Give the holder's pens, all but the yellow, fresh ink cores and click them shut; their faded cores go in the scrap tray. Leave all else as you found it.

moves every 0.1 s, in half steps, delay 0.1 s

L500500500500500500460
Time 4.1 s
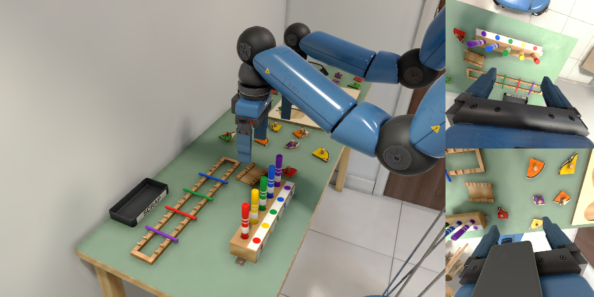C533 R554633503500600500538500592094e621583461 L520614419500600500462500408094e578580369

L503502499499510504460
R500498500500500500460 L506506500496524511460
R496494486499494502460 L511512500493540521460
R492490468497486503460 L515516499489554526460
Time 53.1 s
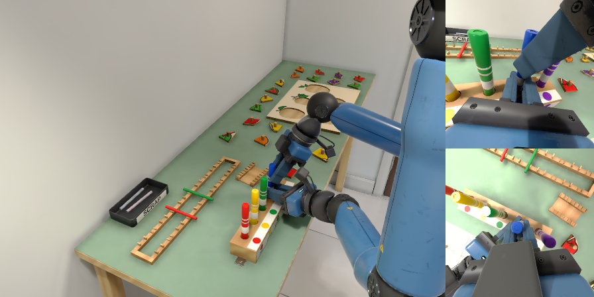C533 R536653442453588493485500599018e637615419 L533663443433529569572500570016e570615329

R502522501
R502526501
R502524501499500496500
hold
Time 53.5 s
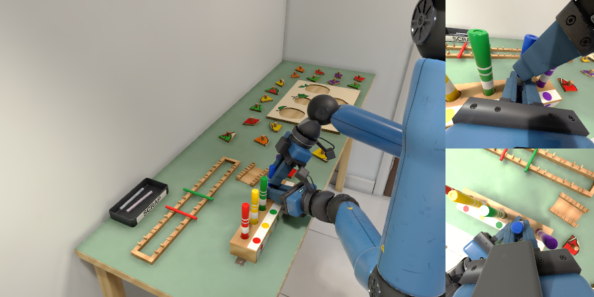C533 R536654442452588493485500599018e638615419 L533663443433529569571500570016e570615329

hold
R502506501
R502494501
R502492501
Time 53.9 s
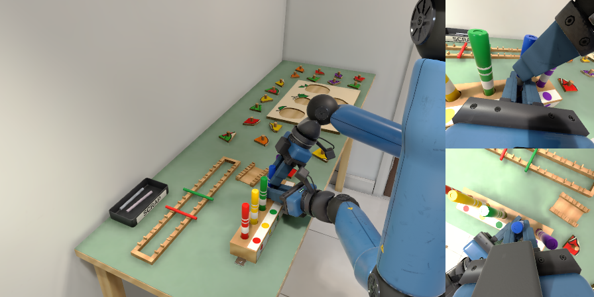C533 R536654441453588493485500599018e638615419 L533663443433529569572500570016e570615329

hold
hold
R502494501500500500515 L500502500498500499515
L500502500
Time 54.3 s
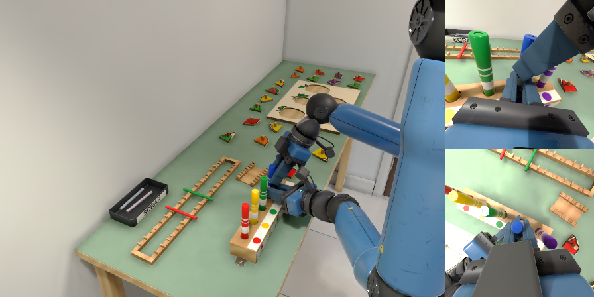C533 R536654441454589493485500599018e637615419 L533662443433528569572500570016e570615329

hold
hold
hold
hold
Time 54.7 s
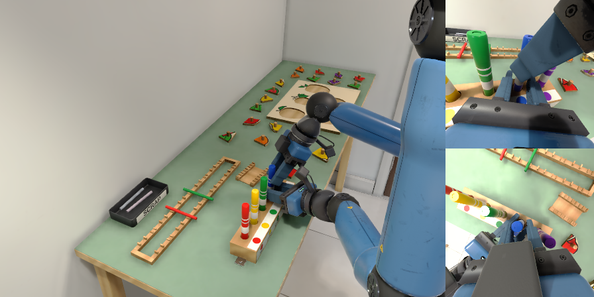C533 R536653442454589493485500599033e637615419 L533663443433529568572500570031e570615329

R500490500 L507500492
R500470500 L520500479
R498448499 L528500463
R498430499 L530500449500496500500
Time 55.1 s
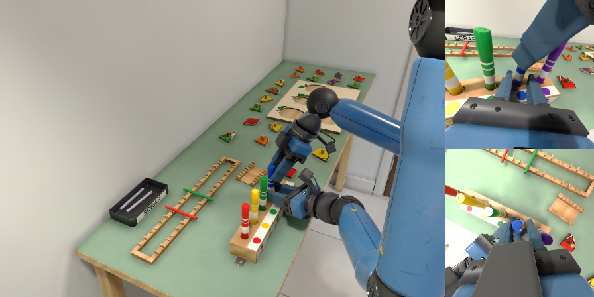C533 R536649442454589493485500599033e636615420 L536663440433529568572500570031e569615327

R495428490501484498500 L517500440500488500500
R487442476505456493500 L491500440502478501500
R479466469506436489500 L466500457500478500500
R476490464506428487500 L448500490500484500500
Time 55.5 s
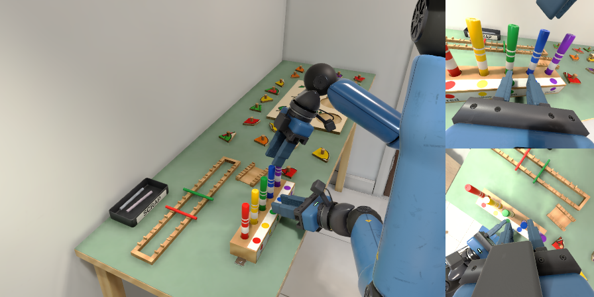C533 R534635438459590486464499593033e629613422 L537663428426529561563500577031e565613321

R480516466506430487500 L447500513500490500500
R483540469506436489500 L459500520
R490558480503454492500 L477498517
R497570490501480498500 L491498507
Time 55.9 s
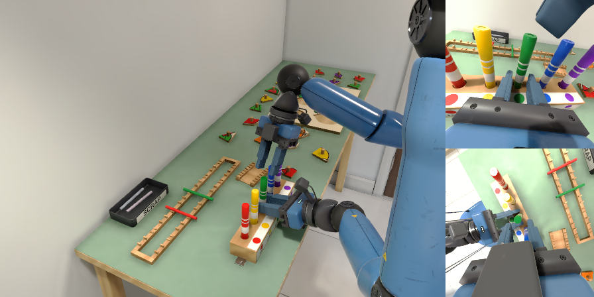C533 R530641431478594474423500564033e617608425 L527663430422529556559500581031e569614323

R501566496500496500500
R503552499
R499532502
R499514502 L500500500
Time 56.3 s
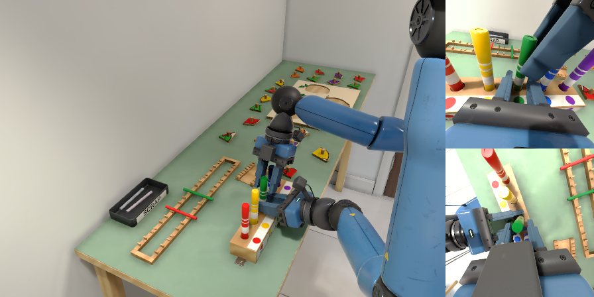C533 R530654430480594472420501560033e617608424 L527663431423529556559500581031e570614324

hold
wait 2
R500500500500500500468 L500500500500500500469
hold
hold
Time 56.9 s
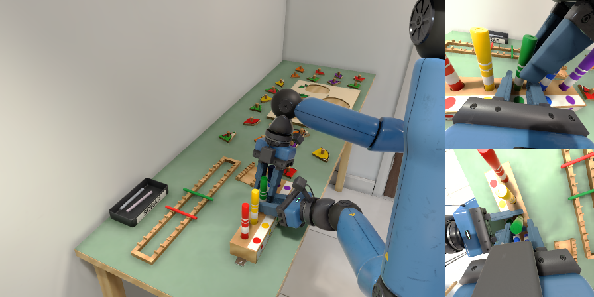C533 R530655431480594473421501561033e617609424 L526663431423529556559500581031e570614324

hold
hold
hold
hold
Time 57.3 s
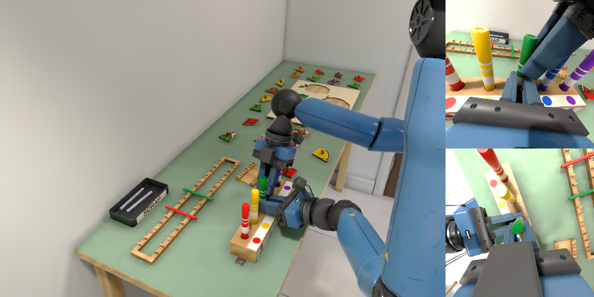C533 R530655431480594473421501561017e617608424 L526663430422529556559500581016e570614324

hold
R501494498
R501486498
R500476500
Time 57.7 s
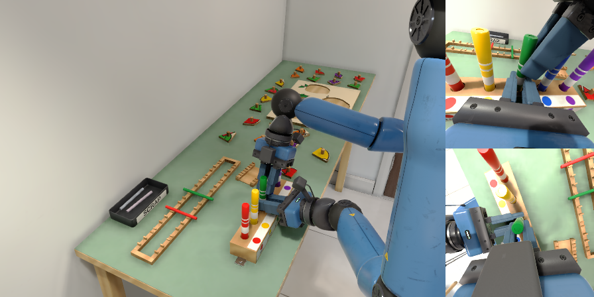C533 R530654431480594473421501561017e617609424 L526663430422529556559500581016e570614324

R498464499
R498452499
R498442499
R502456501
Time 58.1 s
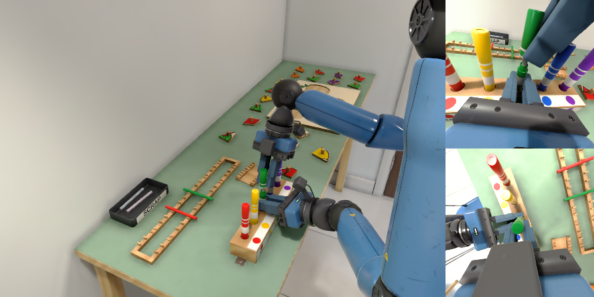C533 R529647431480594473421500561017e617608424 L526663430422529556559500581016e570614324

R500466500
R500478500
hold
hold
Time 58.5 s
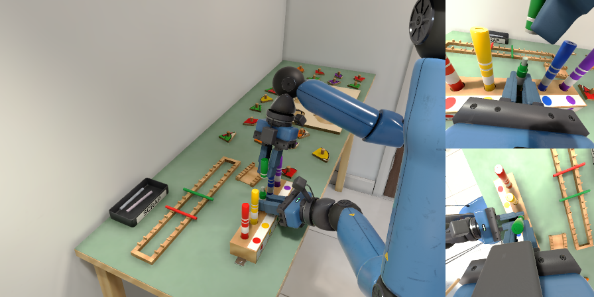C533 R530641431480594473421501561017e615607425 L526663430423529556559500581016e570614324

hold
R507484522499510502500 L500498500500500500511
R518468546496524505500
R531468576494540506500
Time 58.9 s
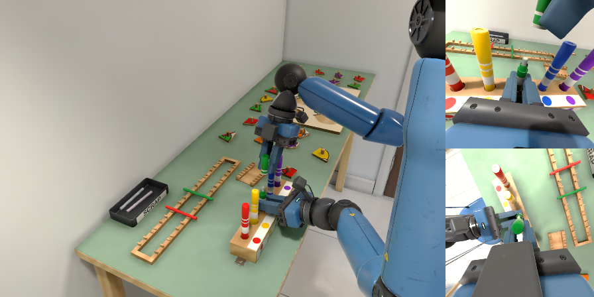C533 R530638434477594473424500565017e616608425 L526663430423529556559500581016e570614324

R541476597493552508500 L502500501
R543480602494554511500
R542482593495550509500 L502494501501500503500
R532486573495540507500 L501470498511500512500
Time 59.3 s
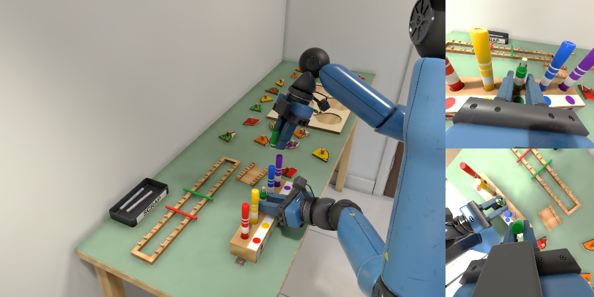C533 R539633454462590480453500588017e624610429 L527663431422529556559500581027e570614324

R521490550498528506500 L501444496517500523500
R510496525501514503500 L501436496520500528500
R502498507502504501500 L503442499519500526479
L503466499512500515500
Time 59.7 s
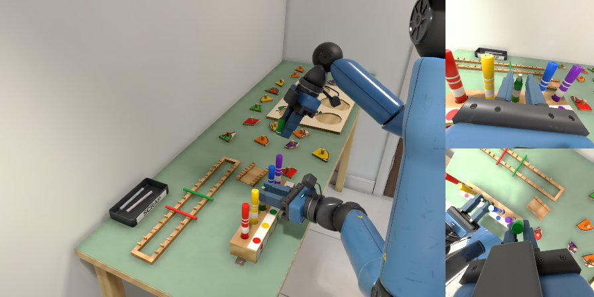C533 R543631464456589486470500595017e629612431 L527651430419509558559500581027e569614323

hold
L500498500
hold
hold
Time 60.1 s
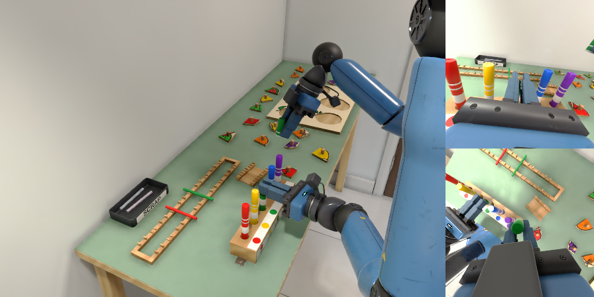C533 R543631464456589486469500595017e629612430 L527649430419504559559500581007e569614323

L500496500
L500476500
L500454500
L500430500500500500497
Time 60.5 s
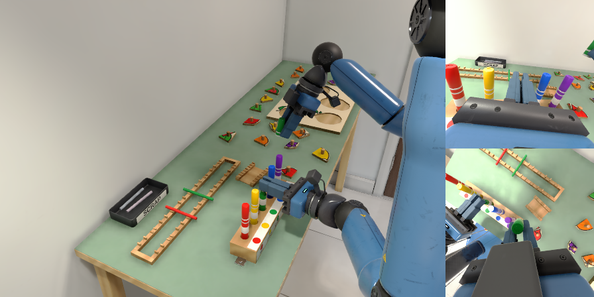C533 R543631464456589486469500595017e629612430 L527645430419504559559500581007e569614322

L500412500500500500505
L501404498
L494410500502496501500
L463442502509482493500
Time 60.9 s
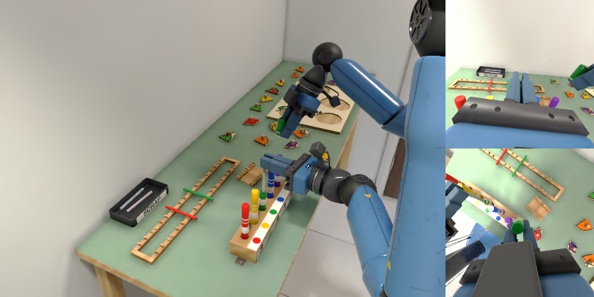C533 R543631463456589486469500595017e629612430 L527626430419504558558500581007e568612317

L427480504514464484500
L399514505516452474500
L386534505516448465500
L382546504518448462500
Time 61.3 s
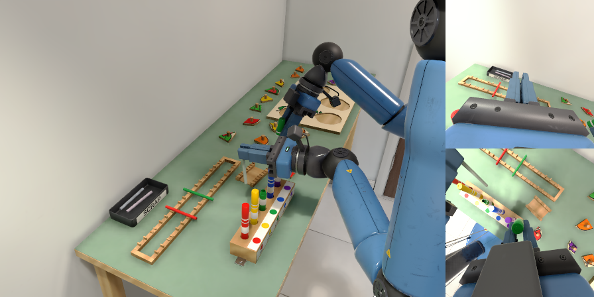C533 R543631463456589486469500595017e629612430 L510623431407512535533484593007e572615328

L385552502516450461500
L387554501516452459500
L389556502517454457500
L391556504520458456500
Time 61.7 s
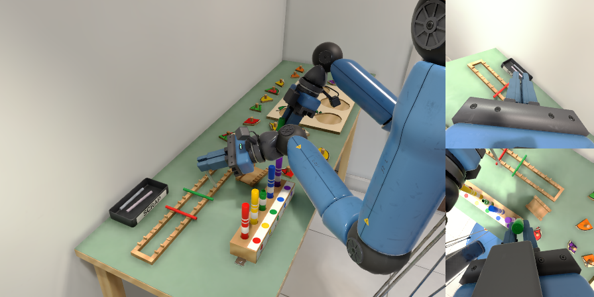C533 R543631464456589486469500595017e629612430 L484635431407538503490468594007e568616352

L392556505520462454500
L394556506523464451500
L394554506528466450500
L397554504533470448500
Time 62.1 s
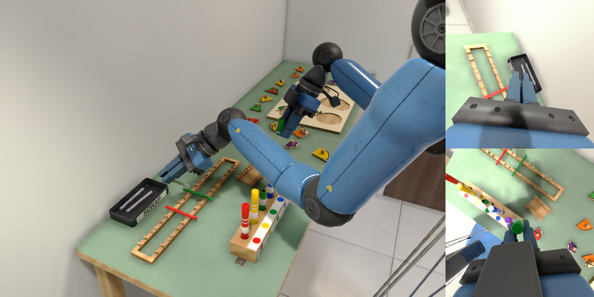C533 R543631464456589486469500595017e629612430 L461647432428568488453464580007e552611372

L401554506539472448500
L411550505544474454500
L425546503545476463500
L449540499536480475500
